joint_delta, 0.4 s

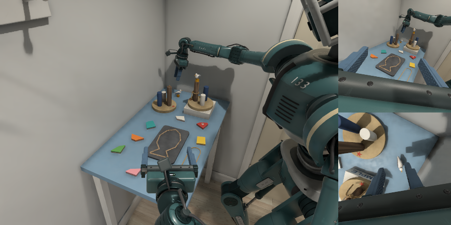R joints 57 65 -43 56 -104 86 -36, 500 -589 148, 18 6 -98, 35 -94 0, 43. L joints 14 35 1 105 -65 74 -64, 448 176 263, 20 -98 -7, -98 -20 -5, 110. Torso joints 404. Base. Camera 394 585 673, 11 -82 -56, -99 -14 2

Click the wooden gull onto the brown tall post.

R455492490455508453449500
